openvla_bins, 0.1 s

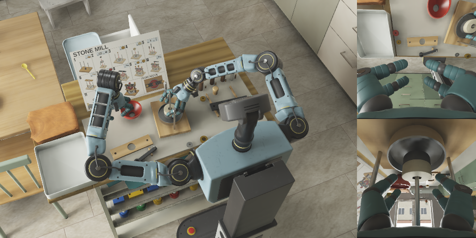R -47 -54 1887, -63 62 46, 38 77 -51, 73, tips 18 -45 131, 19 45 131, -19 43 131, -19 -43 131. L -244 -15 1625, 0 55 84, 92 -32 21, 28, tips 19 23 110, 19 -22 109, -19 -22 109, -19 22 109. Base. Camera 1649, 1 -55 -83

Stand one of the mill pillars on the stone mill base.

129 127 127 128 128 128 165 128 128 128 128 128 128 128 128 128 128 128 128 128 128 128 128 128 128 66 128 128 128 128 128 128 128 128 128 128 128 128 128 128 128
